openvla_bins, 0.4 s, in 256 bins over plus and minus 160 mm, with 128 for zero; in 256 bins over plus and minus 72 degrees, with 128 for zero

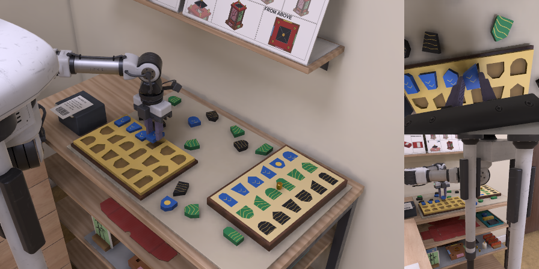R -142 -4 1413, 0 79 61, 76 39 -51, 29. Base. Camera 1722, 1 -79 -61

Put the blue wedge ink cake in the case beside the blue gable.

127 133 127 128 132 131 53 128 128 128
